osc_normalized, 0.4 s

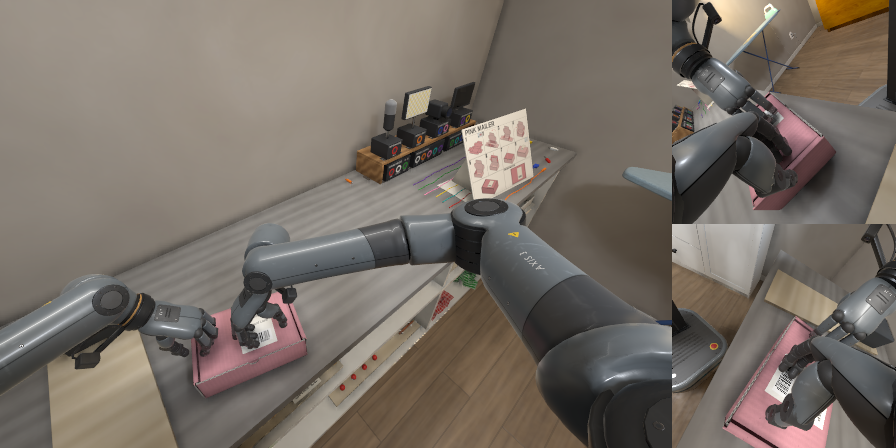R 480 25 897, -1 -30 -95, -13 95 -29, 51, tips 17 13 124, 27 81 125, 6 81 124, -16 81 121. L 489 179 888, 2 4 -100, 5 100 4, 21, tips 17 -28 124, 25 -66 125, 6 -66 124, -14 -66 121. Base. Camera 127 -25 1476, 73 -22 -65, -29 -96 0

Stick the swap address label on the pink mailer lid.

[0.033, -0.226, 0.102, 0.000, 0.000, 0.000, -0.07, 0.000, 0.000, 0.000, 0.000, 0.000, 0.000, 0.000, 0.000, 0.000, 0.000, 0.000, 0.000, 0.002, -0.004, 0.097, 0.000, 0.000, 0.000, 0.46, 0.000, 0.000, 0.000, 0.000, 0.000, 0.000, 0.000, 0.000, 0.000, 0.000, 0.000, 0.000, 0.000, 0.000, 0.000]
